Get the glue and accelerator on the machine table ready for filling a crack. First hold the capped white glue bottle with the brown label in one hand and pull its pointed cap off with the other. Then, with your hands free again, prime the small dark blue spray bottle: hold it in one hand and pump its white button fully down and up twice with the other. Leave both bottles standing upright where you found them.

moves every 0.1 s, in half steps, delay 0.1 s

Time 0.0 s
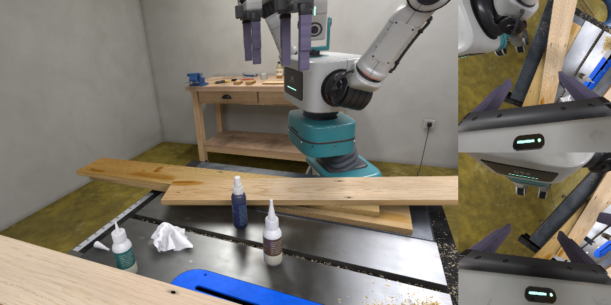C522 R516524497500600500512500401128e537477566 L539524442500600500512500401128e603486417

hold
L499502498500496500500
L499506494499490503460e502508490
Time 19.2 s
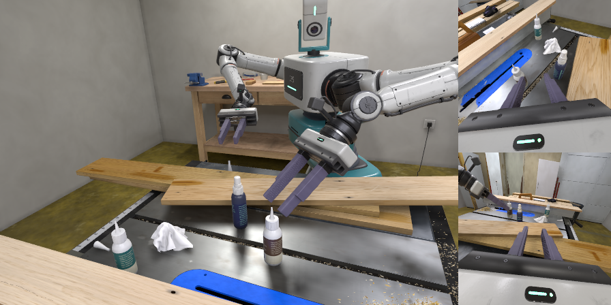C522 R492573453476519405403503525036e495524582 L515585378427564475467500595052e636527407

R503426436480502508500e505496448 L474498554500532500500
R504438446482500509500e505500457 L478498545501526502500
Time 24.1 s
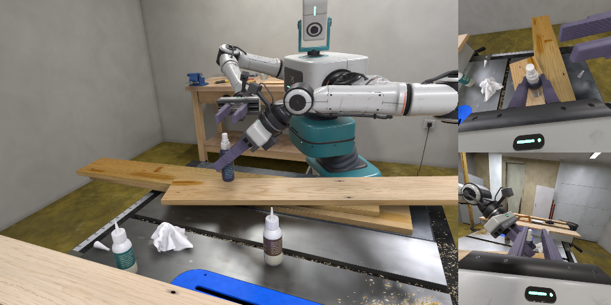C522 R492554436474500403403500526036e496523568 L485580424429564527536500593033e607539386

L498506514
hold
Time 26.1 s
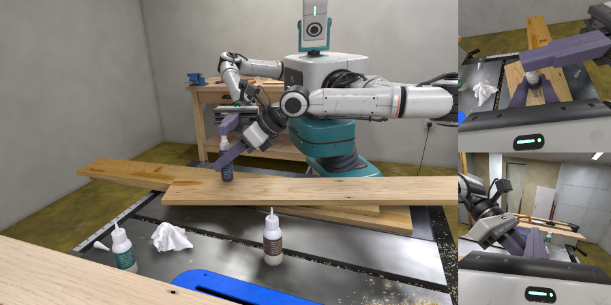C522 R490558422474499403403499526000e496531556 L485582427430565529539500592033e604540386

R500534500 L500494500501502502500
R500536500
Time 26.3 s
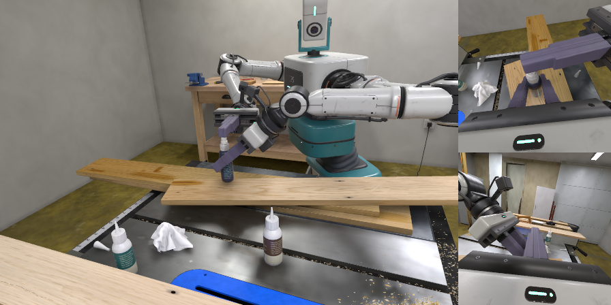C522 R490559422474498403403498526000e496532556 L485582427430565529539500592033e604540385

R500536500
R501532502505500497500
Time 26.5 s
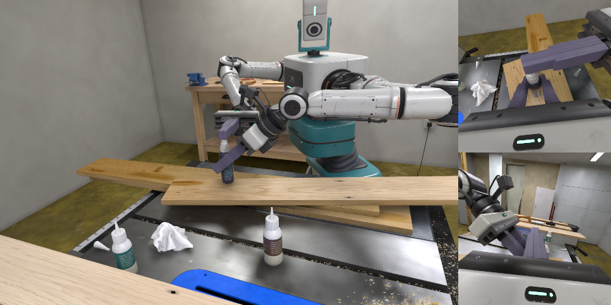C522 R490560422474497403403498526000e496534556 L485583427431565530539499592033e604540385

L498480501
hold
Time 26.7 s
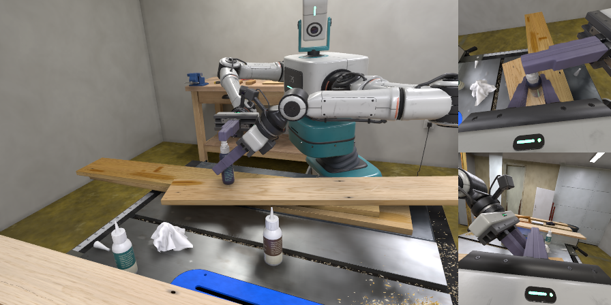C522 R490561422474497403403498526000e496535556 L485584427431566530539499592033e604540385

hold
R500516500e504484495
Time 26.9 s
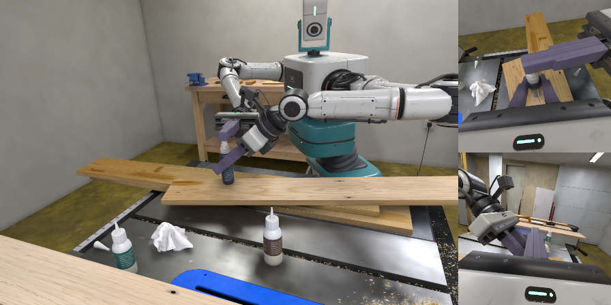C522 R490561422474497403403499526000e496535556 L485584427431566530539499592033e604540385

R500504500
R501492502
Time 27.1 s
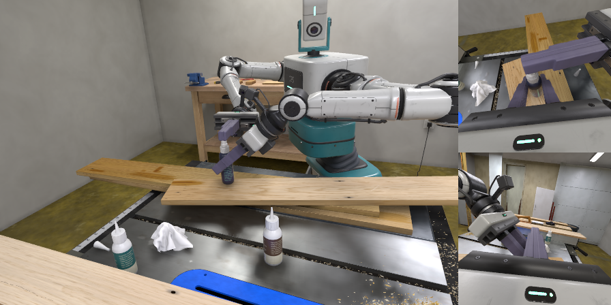C522 R490560422474497403403499526000e496534556 L485583427430565530539499592033e604540385

R501486502
R500486500
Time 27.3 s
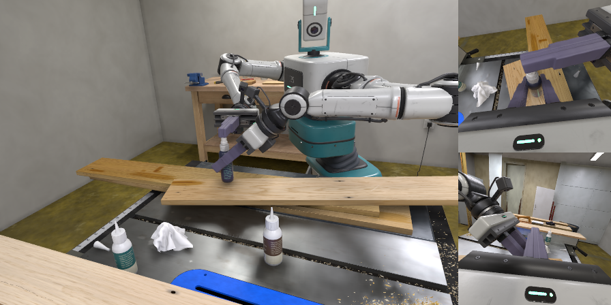C522 R490558422474498403403499526000e496531556 L485582427430564530539500592033e604540385

R502486499
R500490500
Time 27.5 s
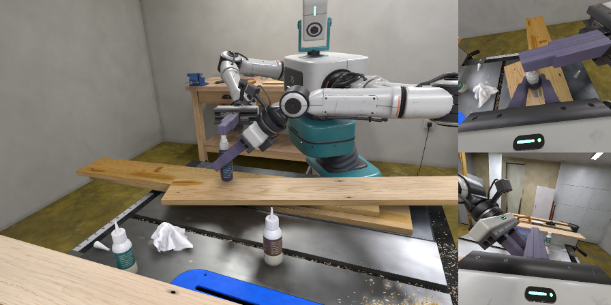C522 R490557422474499403403499526000e497529556 L485581427429564530539500592033e605540386

R500496500
R498512501
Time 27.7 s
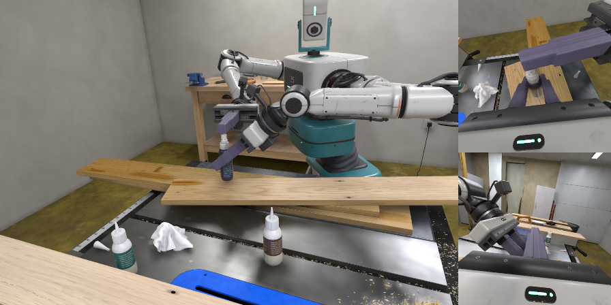C522 R490556422474500403403499526000e497528556 L485581427429564530539500592033e605540386

R500526500
R500532500
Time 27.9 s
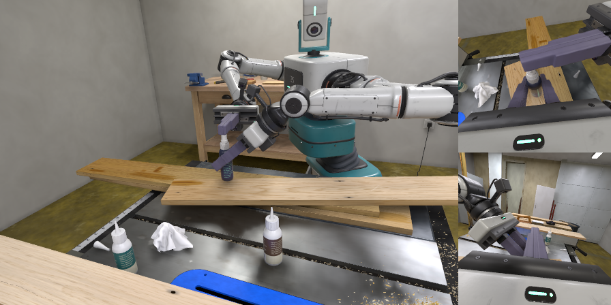C522 R490557422474499403403499526000e497529556 L485582427430564530539500592033e605540386

R500538500
R501536502
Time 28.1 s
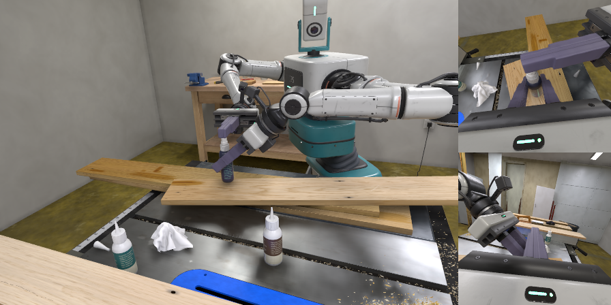C522 R490559422474498403403499526000e496531556 L485583427430565530539499592033e604540386

R501534502
R502532499
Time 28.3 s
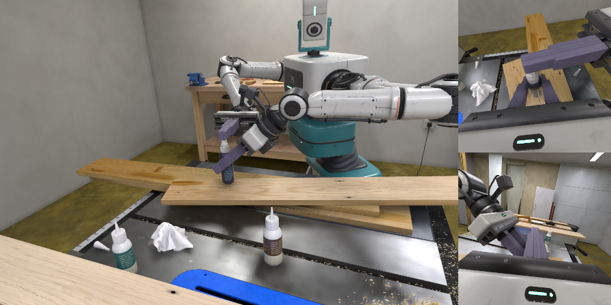C522 R490560422474497403403498526000e496534556 L485584427431565530539499592033e604540385

R502530499
hold
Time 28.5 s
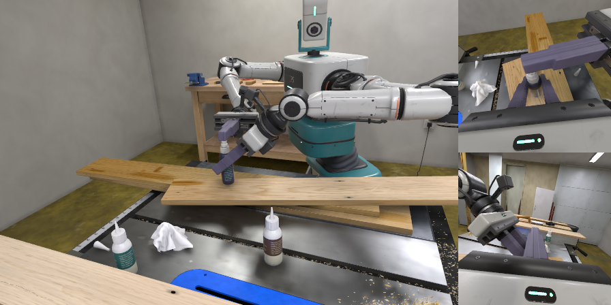C522 R490561422474497404403498526000e496535556 L485584427431566530539499592033e604540385

hold
R503520501
R503510501
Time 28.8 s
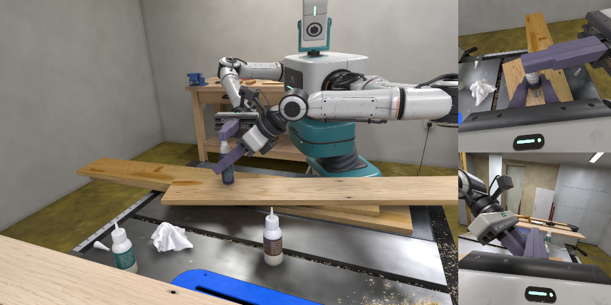C522 R490561422474497404403499526000e496535556 L485584427431565530539499592033e604540385

R503494501 L499480498
R504480503505500497540 L502486495499498503500
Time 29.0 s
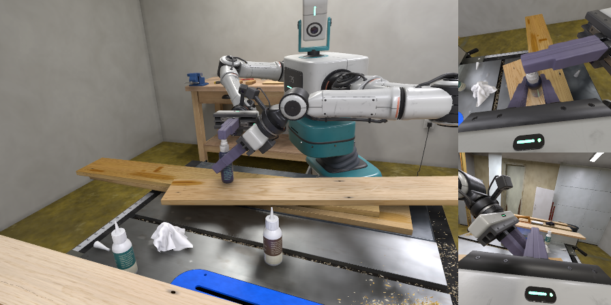C522 R490559422474497404403499526000e496534556 L485583427430564530539500592033e604540385

R508472516505500497540 L505488479500492500500
R510472533504500500540 L509486460501486497500
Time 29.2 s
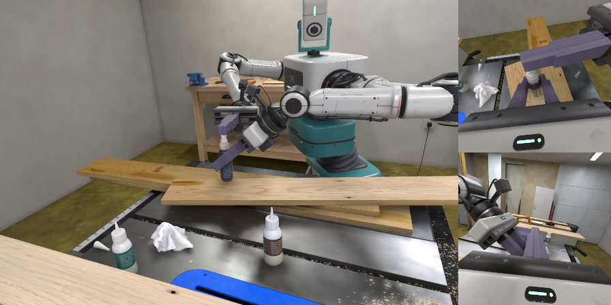C522 R490556423474499403403499526000e496531557 L485581426428564529538501592033e605539386

R513472552500500500540e500458545 L514484439501480497500
R517480563500498500540 L516484422499472498500
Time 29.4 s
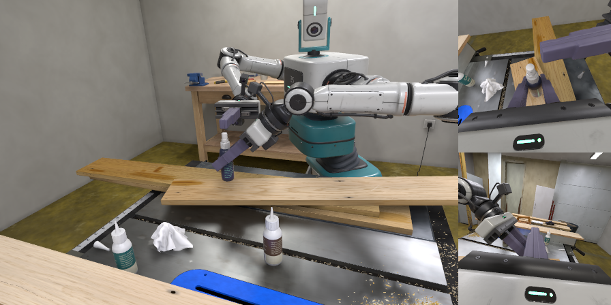C522 R491553427474500403403499526003e497526560 L486579421427564525532500595033e607539386

R519484567500500500540 L519494414499468498500e540488516
R517486563500500500534 L521510413500468500500e536488517
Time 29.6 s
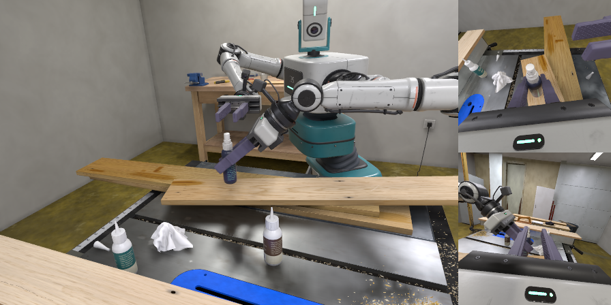C522 R493551435474500403403499526046e496522566 L487577412425564516521500598033e611537388

R512490545 L517530419500472500500e530490514
R507494528 L516546431499476498500
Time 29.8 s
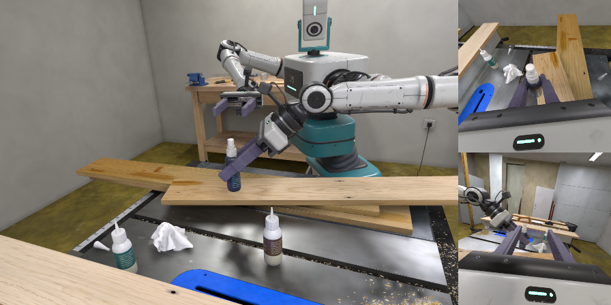C522 R495550441474500403403499526069e496519572 L490579402423564508510500600033e615536390

R502496513 L512552449499480498500
R500498504 L508548467500486500500
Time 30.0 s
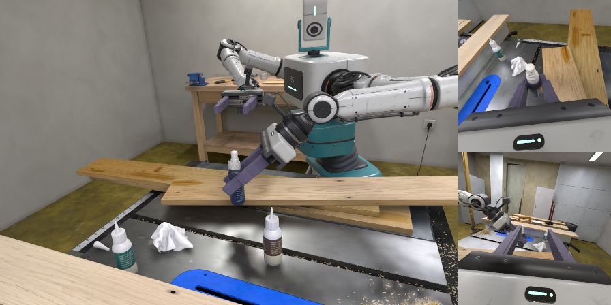C522 R496549444474500403403499526069e497518575 L491584395423564501501500600033e617535391

L502542483
L501536493
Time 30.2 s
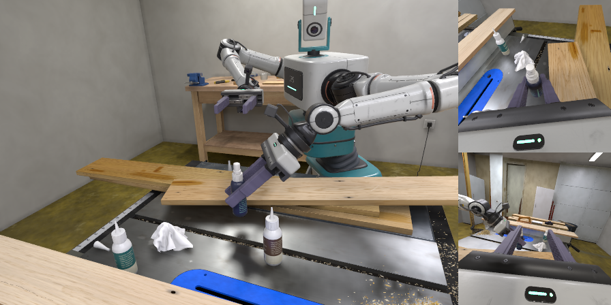C522 R496549444474500403403499526069e497518576 L492589392423564498497500600033e617534391

L500530500
L498524501
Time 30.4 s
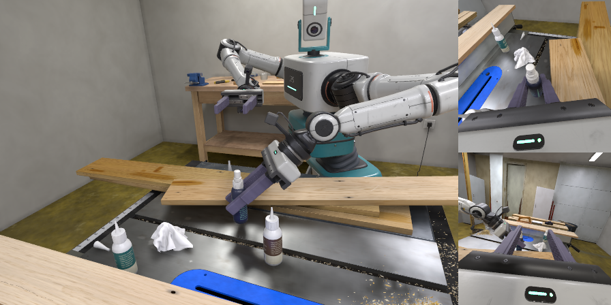C522 R496549444474500403403499526069e497518576 L492593392423564498497500600033e617534391

L498516501
L500510500
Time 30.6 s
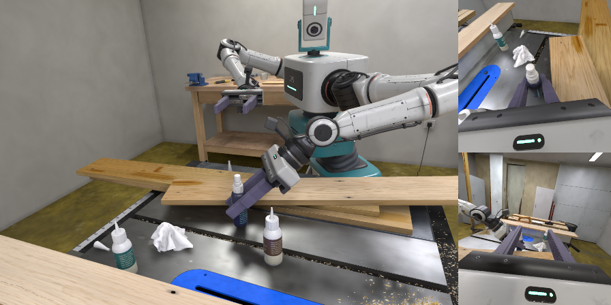C522 R496549444474500403403499526069e497518576 L491596392423564498497500600033e616534391

L500504500
L500502500500498500500
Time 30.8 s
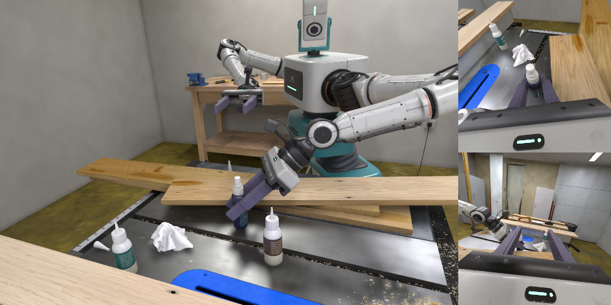C522 R496549444474500403403499526069e497518576 L491596392423564498497500600033e616534390

hold
hold
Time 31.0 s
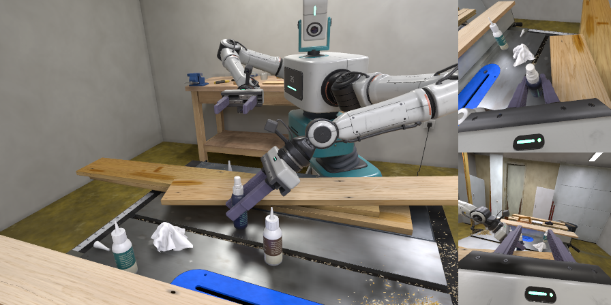C522 R496549444474500403403499526069e497518576 L491596392423564497496500600033e616534390

hold
L500502500500500500516
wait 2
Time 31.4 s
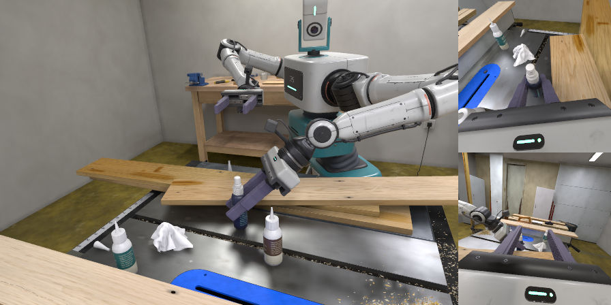C522 R496549444474500403403499526069e497518576 L491596392423564497496500600033e616534390

hold
hold
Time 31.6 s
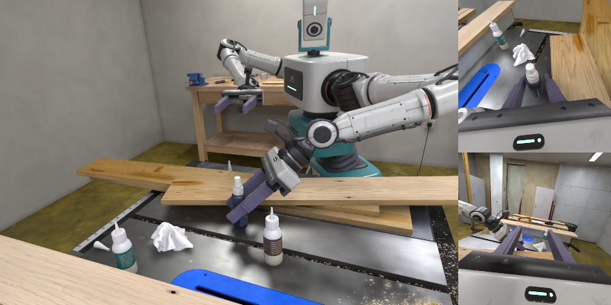C522 R496549444474500403403499526069e497518576 L491597392423564497496500600049e616534390

hold
L501498502
L507494501
L516486501
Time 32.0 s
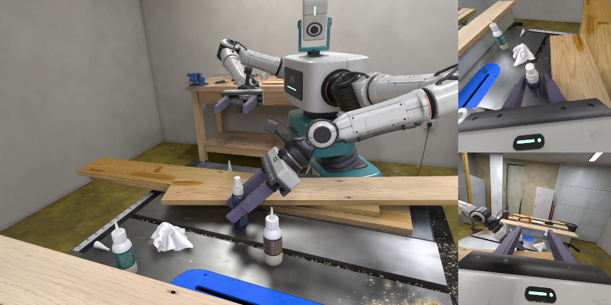C522 R496549444474500403403499526069e497518576 L491597392423564497496500600049e616534390

L530472502
L544460502500500500521
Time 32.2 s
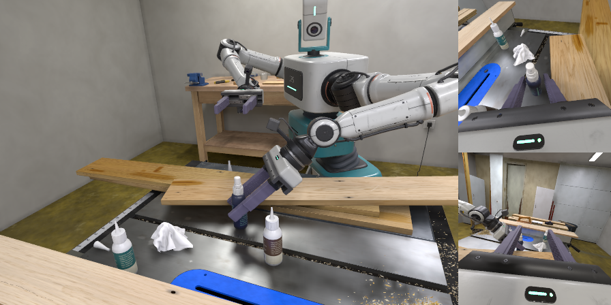C522 R496549444474500403403499526069e497518576 L494594392423564497496500600049e620532393

L553446502
L557438502e565494548
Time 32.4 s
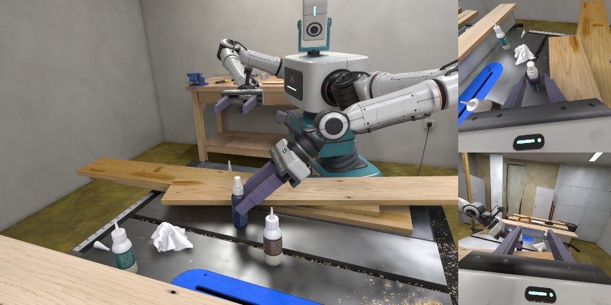C522 R496549444474500403403499526069e497518576 L498591392423564497496500600049e623530395

L554438504
L547442503
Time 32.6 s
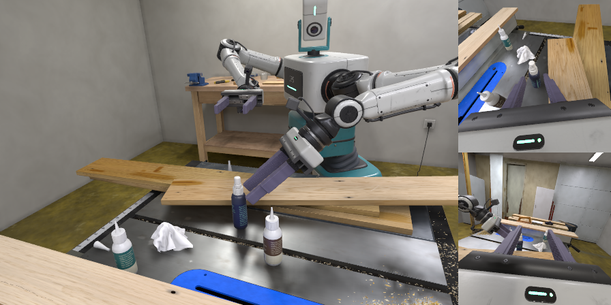C522 R496549444474500403403499526069e496518576 L506582392423564497496500600058e633530403

L534458501
L521476501
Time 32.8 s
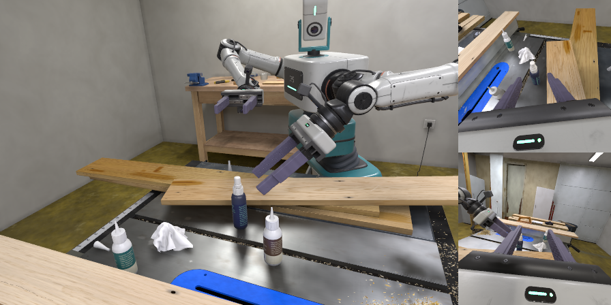C522 R496549444474500403403499526069e496518576 L510577393423564497496500600070e636530405

L507490501
L500496500
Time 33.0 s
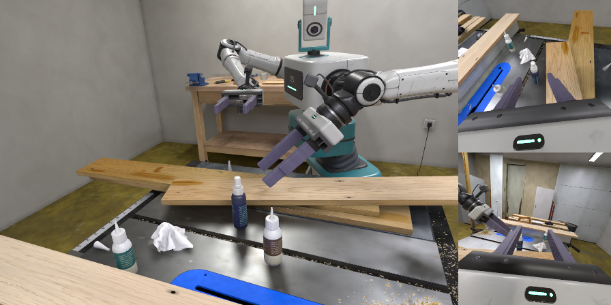C522 R496549444474500403403499526069e496518576 L512574393423564497496500600070e638530407

hold
hold
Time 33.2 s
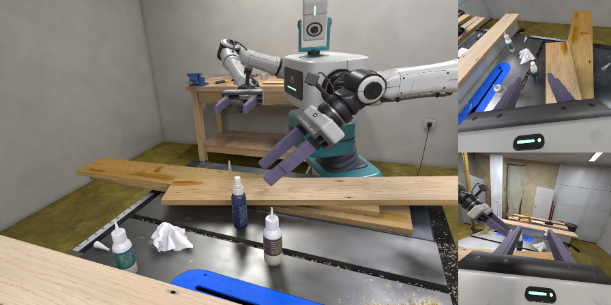C522 R496549444474500403403499526069e496518576 L512574393423564497496500600070e638531407

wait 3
L499500498
hold
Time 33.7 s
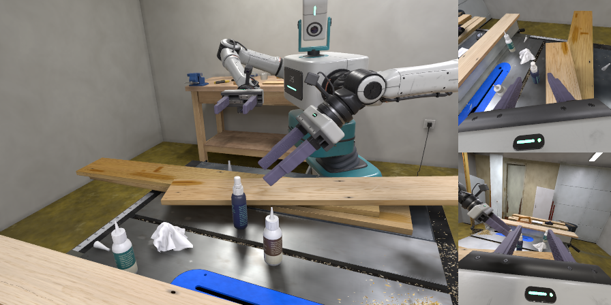C522 R496549444474500403403499526069e497518576 L512574393423564497496500600070e638531407

hold
hold
